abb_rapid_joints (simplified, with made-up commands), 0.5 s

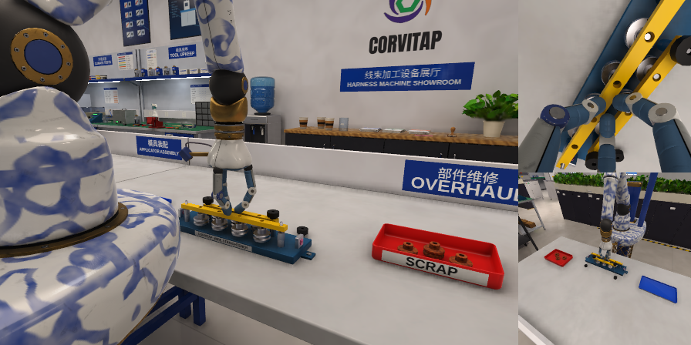R joints 7 28 9 130 -9 22 10, 406 11 892, 1 1 -100, 100 0 1, 12, tips 0 -7 146, 13 11 148, -13 11 146. Torso joints 589. Base. Camera -94 -361 1111, 84 50 -22, 52 -86 0
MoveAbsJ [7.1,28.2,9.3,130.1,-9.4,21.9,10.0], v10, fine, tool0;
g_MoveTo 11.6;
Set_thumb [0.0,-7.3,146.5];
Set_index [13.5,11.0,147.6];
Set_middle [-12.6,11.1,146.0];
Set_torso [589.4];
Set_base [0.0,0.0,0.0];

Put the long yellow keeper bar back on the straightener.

MoveAbsJ [5.1,29.0,7.8,129.9,-10.4,21.3,11.6], v20, fine, tool0;
g_MoveTo 0.0;
Set_thumb [0.0,-0.2,142.4];
Set_index [8.6,-1.0,143.3];
Set_middle [-12.7,1.0,146.1];
